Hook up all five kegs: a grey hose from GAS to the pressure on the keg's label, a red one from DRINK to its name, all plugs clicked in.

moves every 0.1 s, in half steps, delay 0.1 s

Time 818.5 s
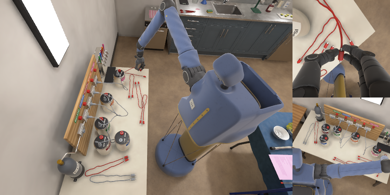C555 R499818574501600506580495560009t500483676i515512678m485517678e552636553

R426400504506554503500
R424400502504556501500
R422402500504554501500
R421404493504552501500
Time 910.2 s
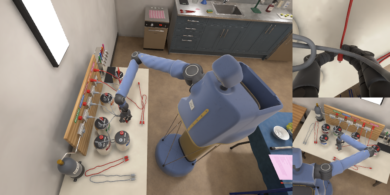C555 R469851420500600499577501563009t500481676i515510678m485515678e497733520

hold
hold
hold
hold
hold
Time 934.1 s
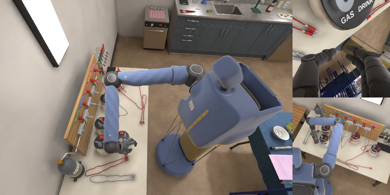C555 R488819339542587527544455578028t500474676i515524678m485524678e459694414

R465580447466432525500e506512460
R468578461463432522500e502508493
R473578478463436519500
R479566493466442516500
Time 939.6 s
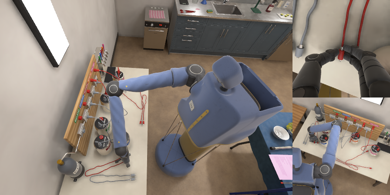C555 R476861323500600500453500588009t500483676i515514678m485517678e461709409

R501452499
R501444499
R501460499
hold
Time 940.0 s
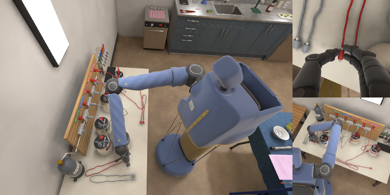C555 R476852323500600499453501589009t500484676i515514678m485517678e460703411

R503498500
hold
hold
hold
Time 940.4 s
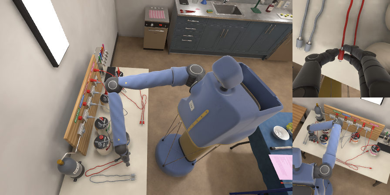C555 R476851323501600499454501589009t500484676i515514678m485517678e460702411

R503474497509514497500
R504448496518526493500
R509426492526536492500
R514412492531544489500
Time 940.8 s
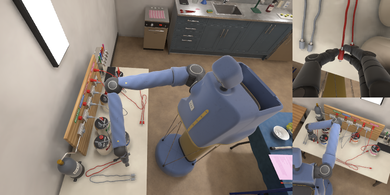C555 R476844323504600507465495593009t500484676i515514678m485517678e460699408

R518392493534548486500e511444437
R526382492534550486500e520400423
R526376492534550486500e528382417
R528376492533548485500e531388431
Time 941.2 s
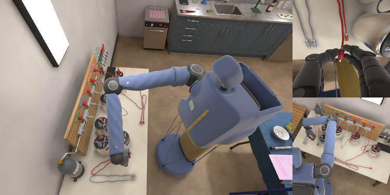C555 R480825323517596523493478597009t500484676i515514678m485517678e462686396

R528374492530548485500e532396447
R530376493527546488500e530404462
R530376493524544488500e526416481
R530376493523544486500e524420493
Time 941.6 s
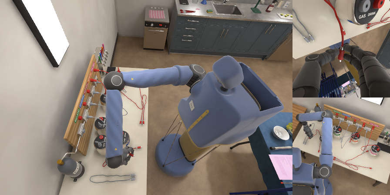C555 R487796321537587533526456586009t500484676i515514678m485517678e468662387

R530376493520546486500e515434513
R530376493519546485500e511438528
R531378495517548483500e499456551
R534378495514550483500e488476573
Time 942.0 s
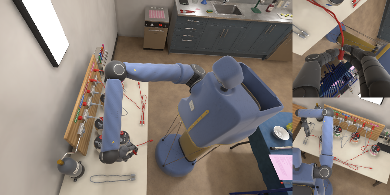C555 R494770320555578529547442567009t500484676i515514678m485517678e471647391

R533380496514552483500e484482593
R531376498513552482500e478502610
R528376500510552482500e471532631
R524376505509552483500e468560645
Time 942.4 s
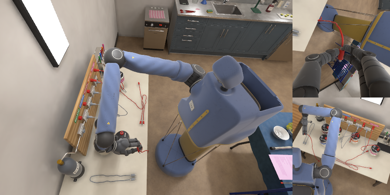C555 R500744319571570511561432541009t500484676i515514678m485517678e468643412

R518384516506548486500e471580645
R515392521503544486500e481582638
R512396530503544486500e492578638
R511398543502544487500e506570644
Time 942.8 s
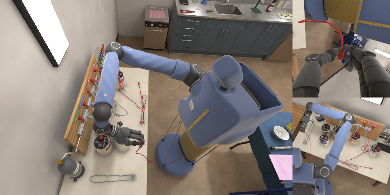C555 R503723322576564491565426519009t500484676i515514678m485517678e463656442

R508400560502544490500e517564653
R507410576502542490500e530558655
R503420589500540492500e543550656
R501434599500536492500e554544656
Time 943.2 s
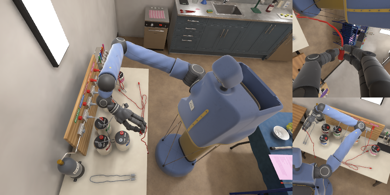C555 R504701336573559465562422495009t500484676i515514678m485517678e466669473

R500442603500532492500e565532651
R498452607500530492500
R494456609500530494500
R490464610500532494500
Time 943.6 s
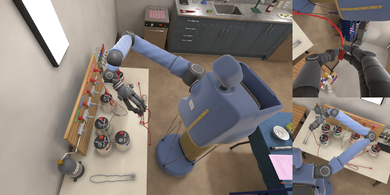C555 R503689358564556448555419481009t500484676i515514678m485517678e479676505

R484470610502532493500
R476478610502532493500e610518622
R470482610502534493500e618516616
R464490610502536493500e623516604
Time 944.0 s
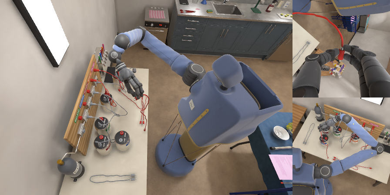C555 R498684380553554435547417470009t500484676i515514678m485517678e501681532

R459496610502538493500
R454502608502538493500
R455506603502538493500
R455508594502536493500
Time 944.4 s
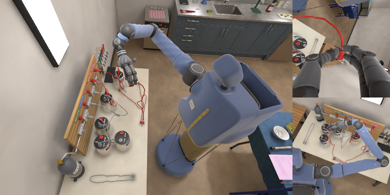C555 R487684406534551421530415457009t500484676i515514678m485517678e527684552

R456510587500532494500
R458510580501530496500
R461510572503528494500
R465508565501526496500
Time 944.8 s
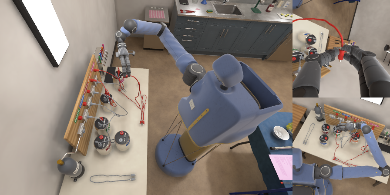C555 R477686425516550415515414452009t500484676i515514678m485517678e546687562

R468508559501522496500
R472506552501520496500
R477506545501518496500
R481504538500516497500
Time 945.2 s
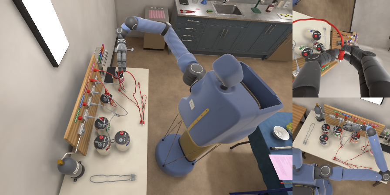C555 R469688438504550414504413450009t500484676i515514678m485517678e557687566

R484504529500514497500e527508510
R491502517
hold
R503498497
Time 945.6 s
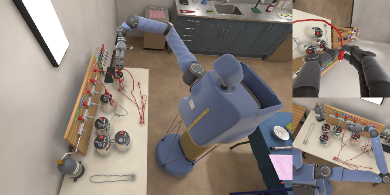C555 R466690444499550413499413450009t500484676i515514678m485517678e562688567

hold
hold
hold
R506496497
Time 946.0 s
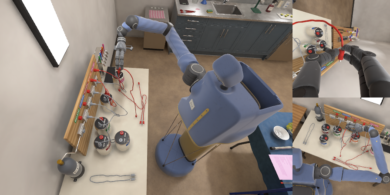C555 R466690444499550414499413450009t500484676i515514678m485517678e562688567

R506496494
hold
hold
R504496499
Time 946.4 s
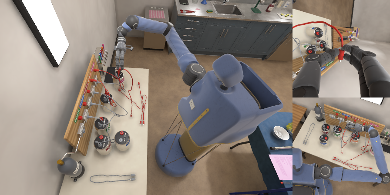C555 R466690443499550414499414450009t500484676i515514678m485517678e562688567

hold
hold
hold
hold
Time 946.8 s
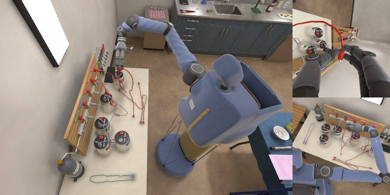C555 R466689443499550414499413450009t500484676i515514678m485517678e562688567

hold
hold
hold
hold
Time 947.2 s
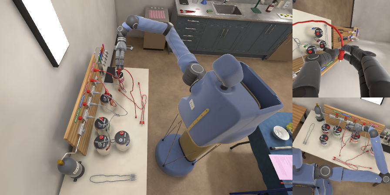C555 R466689443499550414499413450009t500484676i515514678m485517678e562688567

hold
hold
hold
hold
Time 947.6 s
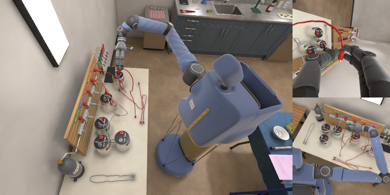C555 R466689443499550414499413450009t500484676i515514678m485517678e562688567

hold
hold
hold
hold
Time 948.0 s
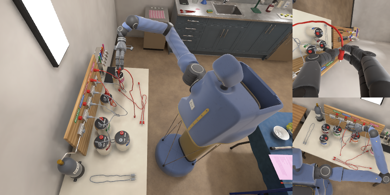C555 R466689443499550414499413450009t500484676i515514678m485517678e562688567

hold
R503512483503500500500
R505528468506500500500
R505546451508500500500
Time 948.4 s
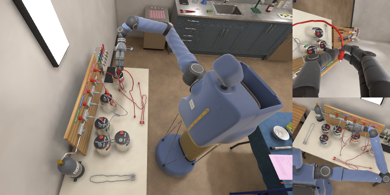C555 R466692441499551414499414449009t500484676i515514678m485517678e561688567

R504558441511498500500
R503570431514498500500
R498578424514498500500
R494584425516498499500
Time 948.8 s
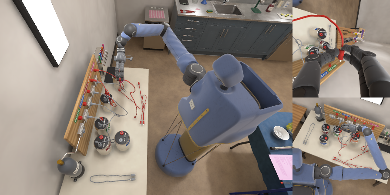C555 R466706428500558419500419442009t500484676i515514678m485517678e553688565

R488588431518498499500
R475592446521498502500
R461592465524498502500
R443582499525498500500
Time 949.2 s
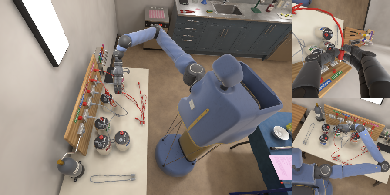C555 R461726416502569428501428431009t500484676i515514678m485517678e537689558

R432572530527498502500e438502468
R426560553525498503500e452498471
R425552561525500503500e457498472
R424548565525500503500e457498472
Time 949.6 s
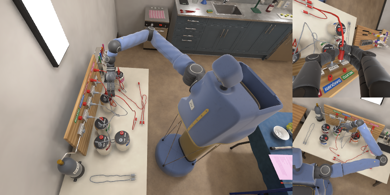C555 R448740421503579439503439421009t500484676i515514678m485517678e523690550

R421544565525500503500
R420542567527500502500
R423542564527500502500e451488464
R426540555525500503500e457464464
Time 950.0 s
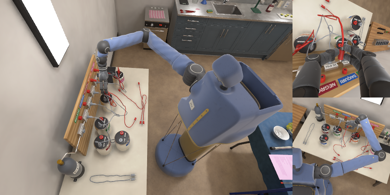C555 R431751436503589454504453412009t500484676i515514678m485517678e513690543

R433534548524500502500e457452461
R440528539524500502500e454450455
R446526525523500503500e454452453
R457524513518498502500e458456454
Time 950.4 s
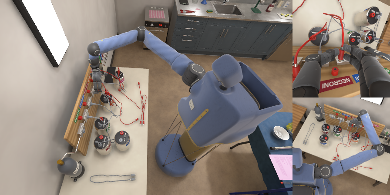C555 R414761447503596471505470405009t500484676i515514678m485517678e503682535

R467518507516500502500e465462458
R480506503510500502500
hold
hold
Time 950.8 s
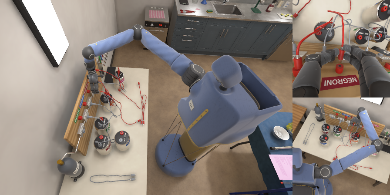C555 R408765449503598479506479402009t500484676i515514678m485517678e497674527

R504496499
hold
hold
hold
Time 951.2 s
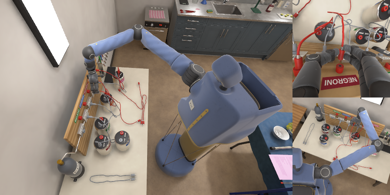C555 R408765449503598479506479402009t500484676i515514678m485517678e497674527

hold
R493496496e490492490
R480498494e485480481
R477500494e483476477
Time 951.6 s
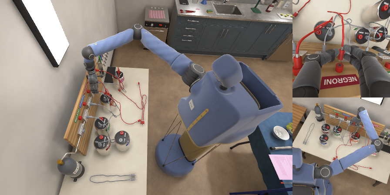C555 R406765449502598479506479402009t500484676i515514678m485517678e496673527

R483502497501500501500e488484481
R492500497e492486486
R496500499e493492490
R497504500e492502491
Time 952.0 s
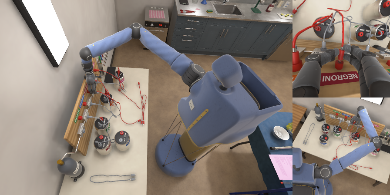C555 R403766448502598480506480402009t500484676i515514678m485517678e494668523

R496504499e490502490
R494502497
R494496497
R496494499
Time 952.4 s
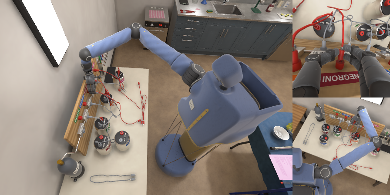C555 R401767448502598480506480402009t500484676i515514678m485517678e493668522

R494494497
R494496497
hold
hold
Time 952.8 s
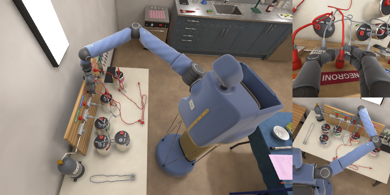C555 R400767448502598480506480402009t500484676i515514678m485517678e492668521

R500496500
R500494500
R492494500
R483494500
R479496498
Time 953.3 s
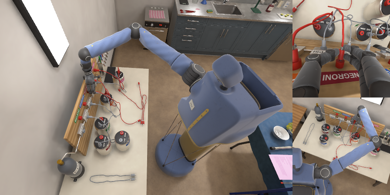C555 R400767448502598480506480402009t500484676i515514678m485517678e492668521

R476496498
R476496498
hold
hold
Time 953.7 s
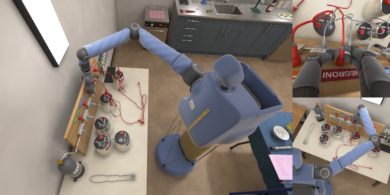C555 R398767448503598480506480402009t500484676i515514678m485517678e490668518

R499494499
R510494499
R510494499
R510494499
